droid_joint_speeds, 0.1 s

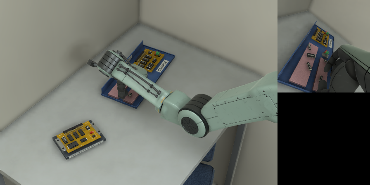R joints 2 36 61 -37 -93 85, 715 -140 32, 1 1 -100, 1 -100 -1, 13, tips 22 33 128, 23 79 130, 8 52 90, -13 48 80. Torso joints 784. Base. Camera -57 782 1193, 45 -56 -69, -78 -63 1

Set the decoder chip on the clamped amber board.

[0.00, 0.01, -0.05, -0.03, 0.01, 0.01, 0.88, 0.000, 0.000, 0.000, 0.000, 0.000, 0.000, 0.000, 0.000, 0.000, 0.000, 0.000, 0.000, 0.000, 0.000, 0.000, 0.00]
